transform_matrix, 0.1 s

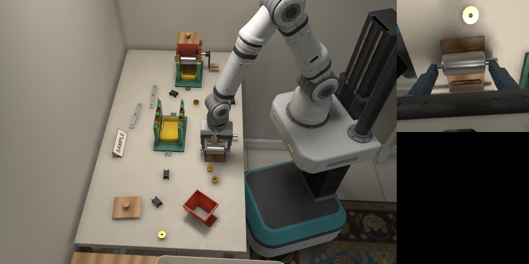R 435 18 50, -1 0 -100, 95 -32 -1, 84. Base. Camera 711 798 1142, -16 -61 -77, -96 26 -1
matrix: 0.321 0.947 -0.009 0.435 0.947 -0.321 0.000 0.018 -0.002 -0.008 -1.000 0.050; gripper: 0.084
base: 0.000 0.000 0.000

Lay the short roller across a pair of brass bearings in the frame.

matrix: 0.321 0.947 -0.007 0.436 0.947 -0.321 0.002 0.018 -0.001 -0.007 -1.000 0.050; gripper: 0.044
